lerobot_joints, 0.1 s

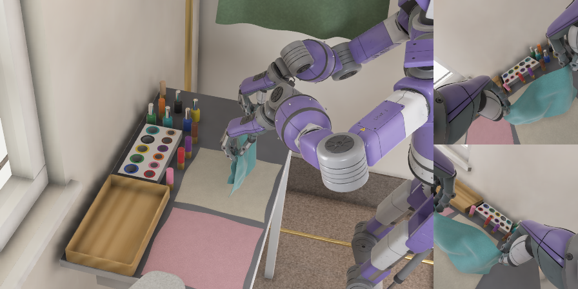R joints 56 10 -53 110 8 -103 55, 462 26 168, 0 0 -100, 100 1 0, 0, tips 16 38 126, 23 51 126, 4 52 126, -13 47 122. L joints 90 64 -91 127 39 -68 74, 449 204 175, 0 0 -100, -100 -1 0, 0, tips 15 -49 122, 21 -62 125, 4 -66 125, -12 -61 122. Torso joints 495. Base. Camera 205 1520 1281, 18 -76 -63, -96 -26 4
{"right_j1.pos": 56.1, "right_j2.pos": 10.2, "right_j3.pos": -53.5, "right_j4.pos": 110.0, "right_j5.pos": 8.2, "right_j6.pos": -102.7, "right_j7.pos": 55.2, "right_grip.pos": 0, "right_thumb_x.pos": 16.3, "right_thumb_y.pos": 37.8, "right_thumb_z.pos": 125.7, "right_index_x.pos": 22.7, "right_index_y.pos": 51.3, "right_index_z.pos": 126.0, "right_middle_x.pos": 4.2, "right_middle_y.pos": 52.5, "right_middle_z.pos": 126.4, "right_ring_x.pos": -12.8, "right_ring_y.pos": 47.3, "right_ring_z.pos": 121.9, "left_j1.pos": 90.2, "left_j2.pos": 64.2, "left_j3.pos": -90.6, "left_j4.pos": 126.8, "left_j5.pos": 38.8, "left_j6.pos": -67.9, "left_j7.pos": 74.0, "left_grip.pos": 0, "left_thumb_x.pos": 14.9, "left_thumb_y.pos": -49.1, "left_thumb_z.pos": 121.7, "left_index_x.pos": 21.3, "left_index_y.pos": -62.2, "left_index_z.pos": 124.9, "left_middle_x.pos": 3.8, "left_middle_y.pos": -66.2, "left_middle_z.pos": 124.6, "left_ring_x.pos": -12.5, "left_ring_y.pos": -61.4, "left_ring_z.pos": 121.8, "t1.pos": 494.7, "forward.pos": 0.0, "left.pos": 0.0, "turn_left.pos": 0.0}

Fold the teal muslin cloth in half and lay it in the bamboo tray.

{"right_j1.pos": 56.1, "right_j2.pos": 10.0, "right_j3.pos": -53.5, "right_j4.pos": 109.8, "right_j5.pos": 8.1, "right_j6.pos": -102.5, "right_j7.pos": 55.3, "right_grip.pos": 0, "right_thumb_x.pos": 16.5, "right_thumb_y.pos": 59.5, "right_thumb_z.pos": 117.5, "right_index_x.pos": 20.1, "right_index_y.pos": 39.1, "right_index_z.pos": 121.4, "right_middle_x.pos": 4.7, "right_middle_y.pos": 44.4, "right_middle_z.pos": 122.3, "right_ring_x.pos": -12.8, "right_ring_y.pos": 48.0, "right_ring_z.pos": 121.9, "left_j1.pos": 90.2, "left_j2.pos": 64.4, "left_j3.pos": -90.6, "left_j4.pos": 126.7, "left_j5.pos": 38.9, "left_j6.pos": -67.8, "left_j7.pos": 73.8, "left_grip.pos": 0, "left_thumb_x.pos": 17.1, "left_thumb_y.pos": -57.3, "left_thumb_z.pos": 118.3, "left_index_x.pos": 20.6, "left_index_y.pos": -53.9, "left_index_z.pos": 122.2, "left_middle_x.pos": 4.0, "left_middle_y.pos": -64.7, "left_middle_z.pos": 124.2, "left_ring_x.pos": -12.5, "left_ring_y.pos": -62.2, "left_ring_z.pos": 121.8, "t1.pos": 494.7, "forward.pos": 0.1, "left.pos": 0.0, "turn_left.pos": 0.0}
